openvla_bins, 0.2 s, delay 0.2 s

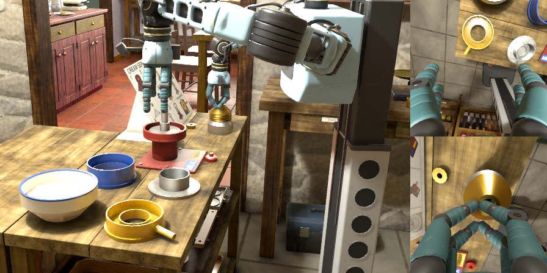R 46 -121 1936, -5 93 36, 100 3 6, 0, tips 18 -7 131, 19 8 131, -19 5 130, -19 -5 130. L -106 -85 1162, -2 94 33, 0 -33 94, 112, tips 19 66 131, 19 -66 131, -19 -66 131, -19 66 131. Base. Camera 631, 2 -94 -33

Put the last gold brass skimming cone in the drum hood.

128 128 128 128 128 128 0 128 128 128 128 128 128 128 128 128 128 128 128 128 128 128 128 128 128 255 128 128 128 128 128 128 128 128 128 128 128 128 128 128 128
